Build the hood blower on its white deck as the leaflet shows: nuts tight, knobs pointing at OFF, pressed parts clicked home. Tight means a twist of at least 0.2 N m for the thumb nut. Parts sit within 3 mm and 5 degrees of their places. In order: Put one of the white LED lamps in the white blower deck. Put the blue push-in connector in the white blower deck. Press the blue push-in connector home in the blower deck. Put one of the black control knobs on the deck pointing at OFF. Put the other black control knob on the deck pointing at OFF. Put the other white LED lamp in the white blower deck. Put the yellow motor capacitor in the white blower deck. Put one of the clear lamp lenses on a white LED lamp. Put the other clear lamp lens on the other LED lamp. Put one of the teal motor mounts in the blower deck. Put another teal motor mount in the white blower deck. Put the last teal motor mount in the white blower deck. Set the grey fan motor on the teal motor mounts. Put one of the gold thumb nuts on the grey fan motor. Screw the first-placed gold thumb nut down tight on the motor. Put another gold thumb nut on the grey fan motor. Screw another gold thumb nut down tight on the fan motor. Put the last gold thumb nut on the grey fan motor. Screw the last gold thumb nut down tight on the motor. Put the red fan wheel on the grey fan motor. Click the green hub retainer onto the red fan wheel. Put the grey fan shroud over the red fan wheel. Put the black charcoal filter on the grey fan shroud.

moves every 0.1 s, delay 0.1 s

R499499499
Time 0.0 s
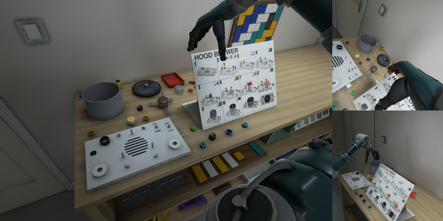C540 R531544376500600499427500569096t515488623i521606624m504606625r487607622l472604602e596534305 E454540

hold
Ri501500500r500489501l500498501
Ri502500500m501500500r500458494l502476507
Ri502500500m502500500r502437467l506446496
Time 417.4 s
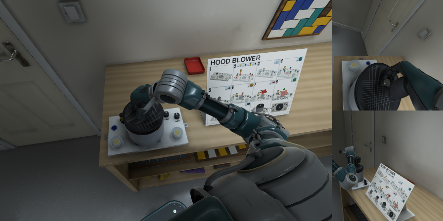C556 R478624335496600501419496559016t515532624i523563625m507562625r490543556l478542551e574609304 E470555

R499504498
R500504499
R500504499
R500504499
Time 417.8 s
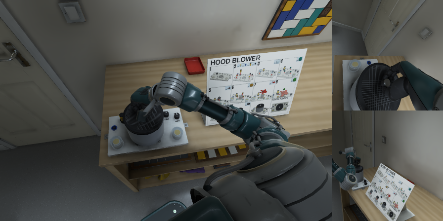C556 R478626335496600501419496559016t515532624i523563625m507562625r490543556l478542551e575609303 E470555

R499504498
R499504498
hold
R500499499
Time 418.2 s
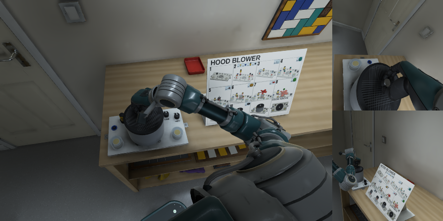C556 R478628335496600501419496559016t515532624i523563625m507562625r490543556l478542551e575610303 E470555

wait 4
R499499498
Rt502513496i499492498m499495498
Rt501506499i500497499m500498499
Rt500499500i500501500m501500500
Rm501501500
R500500499t500499500i500502500m500502500
Rt500498500i500502500m500502500
R500500499500500499500t500496500i500504500m500504500
Rt500496500
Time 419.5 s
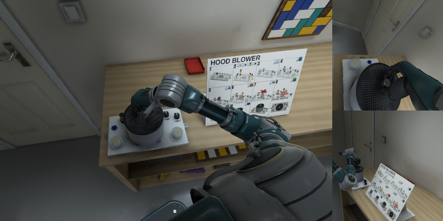C556 R478628335496600501419496559020t515530624i524566625m507565625r490543556l478542551e575610303 E470555

Rt500496500
hold
Rt500497500
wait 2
R499486498
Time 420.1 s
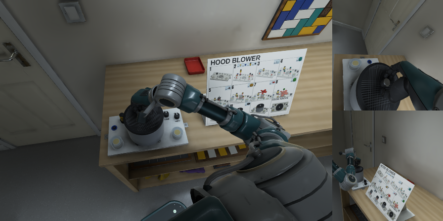C556 R478628335496600501419496559028t515525624i524569625m507568625r490543556l478542551e575610303 E470555

R500471497t500496500i500503500m500504500r500499502l500499501
R503464493t500492500i500509500m500510500r500496504l501497503
R506465488t500487500i500514500m499515500r500499505l500498504
R508469487t500484500i500517500m499517500r500499503l501498506
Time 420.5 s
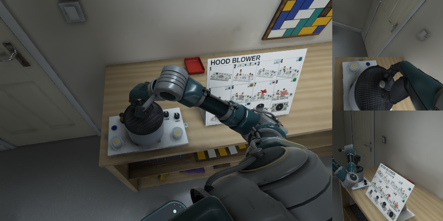C556 R479618334496600501419496559036t515521624i524572625m507572625r490542558l478541552e573607307 E470555

R507475488t500487500r500501505
R506481490m500507500l501500504
R504486492l500500502
Rr500500502l500500502
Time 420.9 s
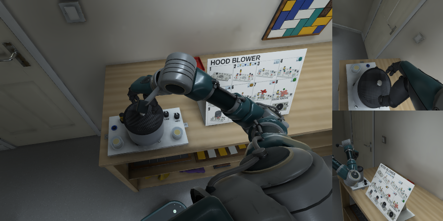C556 R482607330496600501419496559068t515505624i524589625m506589625r490541563l479539558e573603311 E470555

R500497497
hold
Rr500499501
R499500499
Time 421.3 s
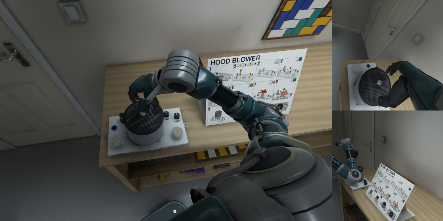C556 R483605329496600501419496559070t515504624i524589625m506590625r490541565l479539560e573603312 E470555

hold
hold
hold
hold
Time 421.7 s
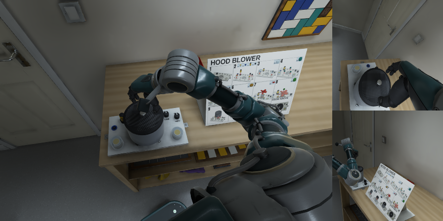C556 R482605329496600501419496559070t515504624i524589625m506590625r490540566l479539560e573603312 E470555

hold
hold
hold
hold
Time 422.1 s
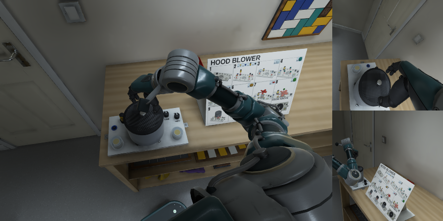C556 R482605329496600501419496559070t515504624i524589625m506590625r490540566l479539560e573603312 E470555

done
